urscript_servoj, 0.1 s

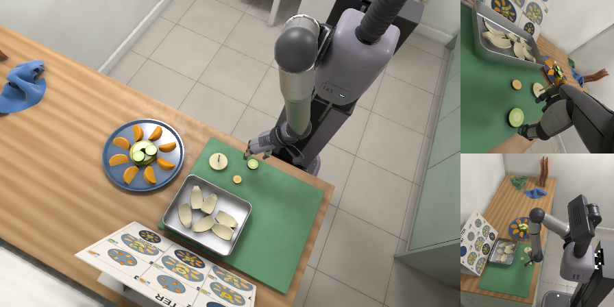R joints 131 -2 25 138 77 56 0, 339 -130 70, 1 -2 -100, 53 -85 2, 33, tips 12 8 104, 12 71 105, 6 37 62, -8 34 55. Torso joints 827. Base. Camera 801 -94 1016, -42 -11 -90, -44 89 10
servoj([2.2912, -0.0331, 0.4440, 2.4107, 1.3471, 0.9810, 0.0031])
rq_move(150)
set_thumb([0.012, 0.008, 0.104])
set_index([0.012, 0.071, 0.105])
set_middle([0.006, 0.037, 0.062])
set_ring([-0.008, 0.034, 0.055])
set_torso([0.827])
set_base([0.000, 0.000, 0.0000])

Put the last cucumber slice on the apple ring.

servoj([2.2337, -0.0550, 0.4285, 2.3838, 1.3155, 0.9836, 0.0459])
